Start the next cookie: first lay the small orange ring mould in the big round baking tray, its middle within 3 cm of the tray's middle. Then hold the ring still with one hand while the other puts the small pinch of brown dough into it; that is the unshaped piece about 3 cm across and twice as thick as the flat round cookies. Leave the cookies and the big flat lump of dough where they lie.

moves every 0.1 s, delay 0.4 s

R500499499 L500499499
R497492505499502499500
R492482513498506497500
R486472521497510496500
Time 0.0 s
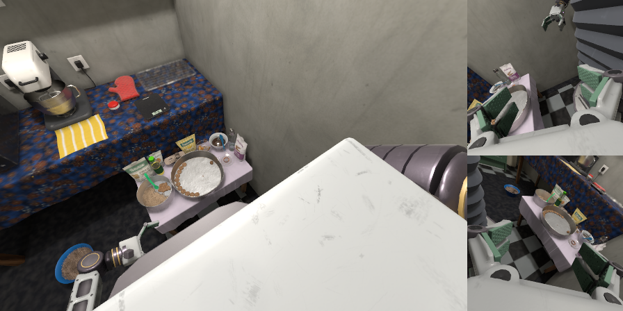C555 R550708325417548530522479595112e590617230 L425703287581536546545512411112e420636181

R482465526496513494492
R481463528495513494500
R483466526496512495500
R484468525496512496500
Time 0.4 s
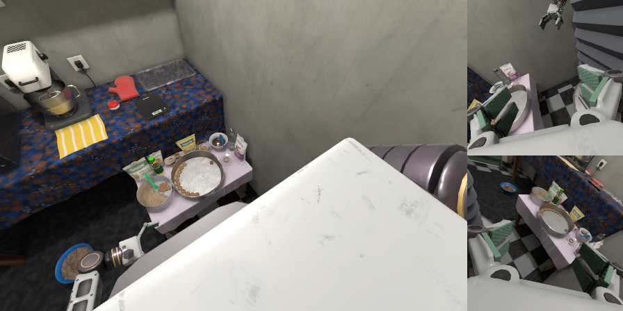C555 R547703329420551533527480594112e590616228 L425703287581536546545512411112e420636181

R484469523496512496500e498502501
R485469523496512495500e489509501
R485469523496511495495e480515501
R484468524496512495500e472521504
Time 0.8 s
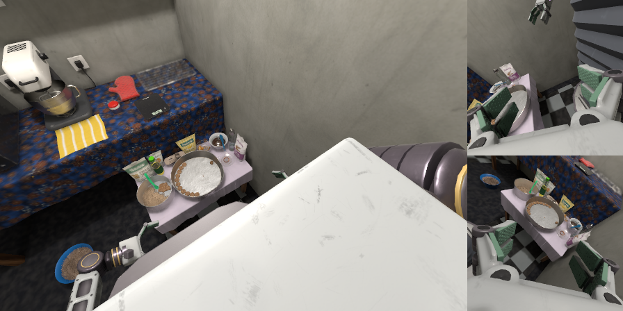C555 R540688341432560543543483589104e593612225 L425703287581536546545512411112e420636181

R484468525496512495500
R482467527496512495500
R480463531495513495493
R479463532495513495500
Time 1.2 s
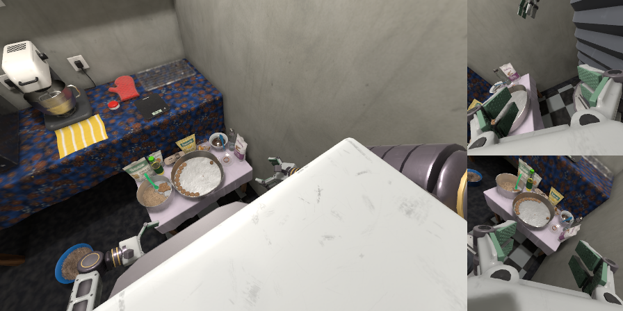C555 R533675351445567550556485581099e589615226 L425703287581536546545512411112e420636181

R479464533495511496500e472528547
R479467533496509497500e483523554
R480469532496508498500e481519556
R480471531496506499492e475516556
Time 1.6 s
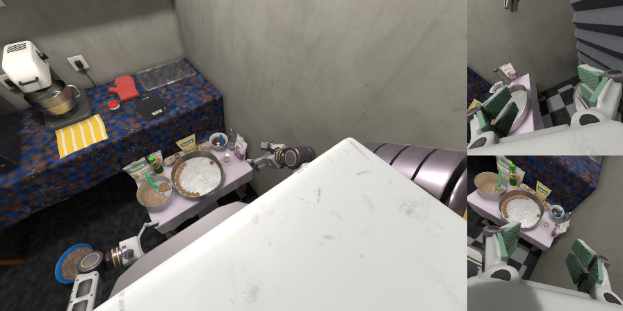C555 R524660364460574554570486571092e574627233 L425703287581536546545512411112e420636181

R478471532496505500500e473511557
R477472534496505501500e473506558
R476472536497504502500e472501558
R475474536497502502494e472496555
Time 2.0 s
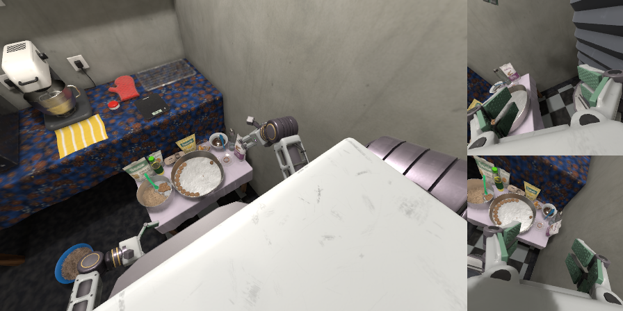C556 R514646379471579553578488561085e561639261 L425703286581536546545512411112e420636181

R476475536497501503500e473492552
R477477534497501504500e473489545
R481482528498500504500e465489531
R485485521499500503500e461490518
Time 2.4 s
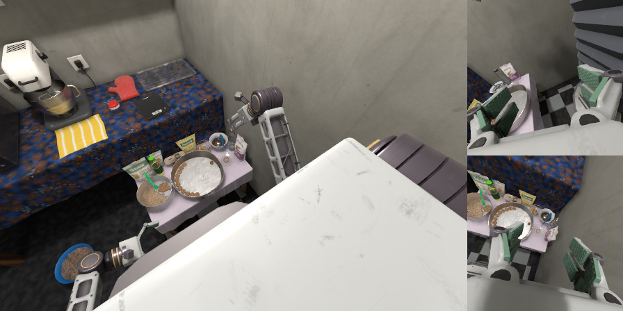C556 R504634395472582550582493557078e549640285 L425703286581536546545512411112e420636181

R492492510e474494508
hold
hold
R501498498
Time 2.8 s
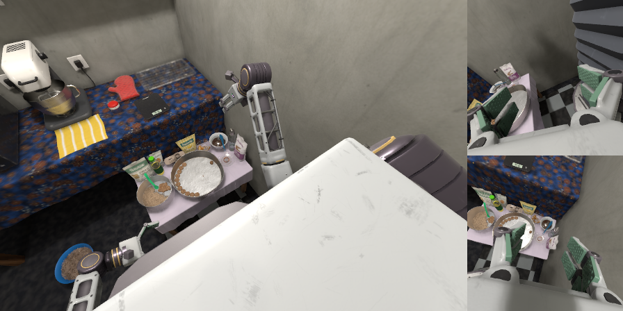C556 R496627407469582547583499556078e539637298 L425703286581536546545512411112e420636180

hold
hold
hold
R501498499
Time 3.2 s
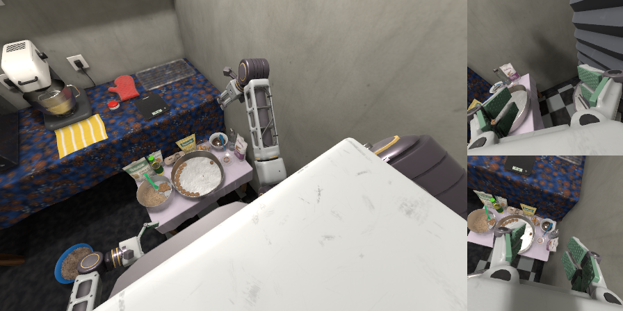C556 R495626409468582548583499556078e533635300 L425703286581536546545512411112e421636180

hold
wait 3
R500499499
R500501499 L501498500
R500503499e499504501 Le499504499
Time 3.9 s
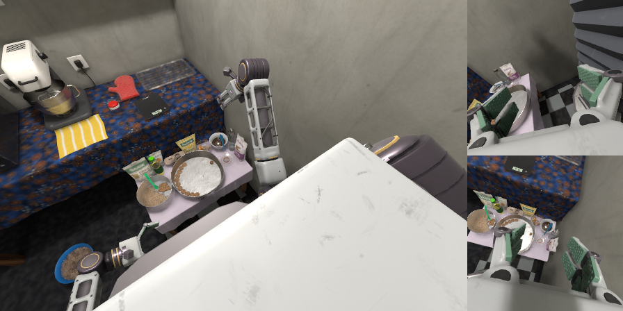C556 R495626409468582548583499556078e533635300 L425703286581536546545512411112e420636180

R501504499e499506502
R501504499e500507502 L500499498
R501504499e500506502 Le499506498
R501506499e499508502 Le499508498
R501509499e499510502 Le499510497
R500509499e499511502 Le499510496
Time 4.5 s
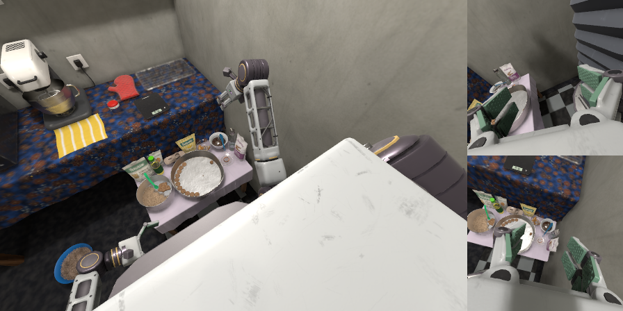C556 R495627408468582548583499556078e533635300 L425702286581536546545512411112e420636180

R500510499e499511502 Le499511496
R501511499e499512502 Le499512496
R501512499e500514502 Le498513496
R501513499e500515502 L500497500e498513496
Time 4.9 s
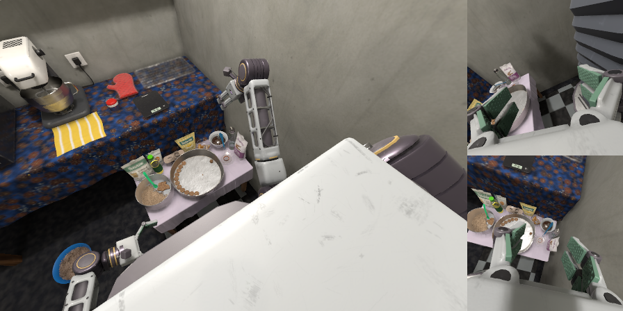C556 R495626409468582548583499556078e533636300 L425697286581537546545512411112e420635177

R500514499e499515501 Le498514496
R500515499e499516501 Le498515495
R501516499e499518502 Le498516495
R501517499e500519502 Le498517495
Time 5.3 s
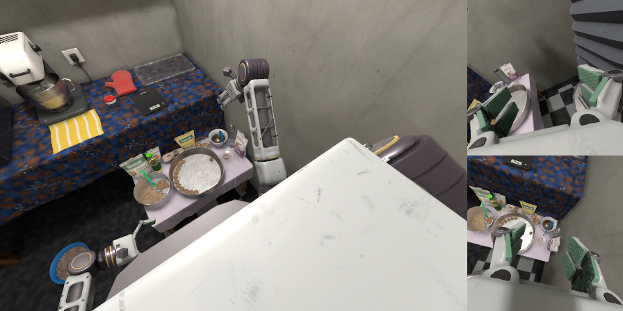C556 R495626409468582548583499556078e533636300 L425691286581537546545512411112e420635175

R501518499e499519502 Le498517495
R501518499e499519502 Le497518496
R501519499e499520502 Le497518496
R500519500e500520502 Le497519496
